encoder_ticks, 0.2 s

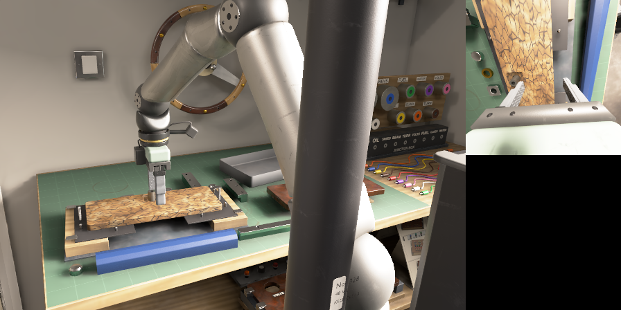R joints -14 27 -1 98 1 56 108, 550 118 946, 0 0 -100, -100 9 0, 80. Torso joints 467. Base. Camera -284 346 1333, 84 -43 -32, -45 -89 2
1890,2351,2035,3158,2056,2684,3274,80,467,0,0,2048

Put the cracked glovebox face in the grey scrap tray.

1892,2366,2034,3145,2056,2680,3271,80,467,0,0,2048
